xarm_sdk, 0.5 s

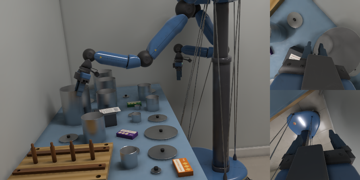R 194 -209 97, 0 0 -100, 5 -100 0, 94. L 643 564 189, 29 30 -91, 77 -64 4, 28. Base. Camera -125 1804 574, 31 -91 -27, -95 -30 -8
right.set_servo_cartesian([193.9, -209.2, 96.6, -179.9, 0.0, 3.1])
right.set_gripper_position(850)
left.set_servo_cartesian([643.2, 563.9, 189.3, 177.6, -24.7, 51.3])
left.set_gripper_position(254)
base.move(0.0, 0.0, 0.0)

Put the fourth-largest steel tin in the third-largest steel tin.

right.set_servo_cartesian([252.7, -160.5, 112.0, -180.0, -3.6, 4.0])
right.set_gripper_position(488)
left.set_servo_cartesian([643.4, 562.8, 217.9, 179.8, -25.0, 50.4])
